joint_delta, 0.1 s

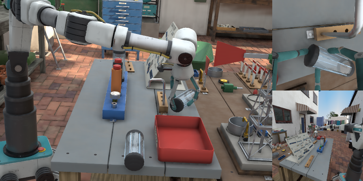R joints 93 77 -98 51 -63 79 119, 559 -622 54, 19 29 -94, 83 47 32, 58, tips 0 -34 198, 31 18 199, -32 18 199. Torso joints 282. Base. Camera -129 -1680 574, 40 85 -36, 91 -40 6

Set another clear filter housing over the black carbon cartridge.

R573507526510447577536486t500524494i467481489m535481488 B500500500
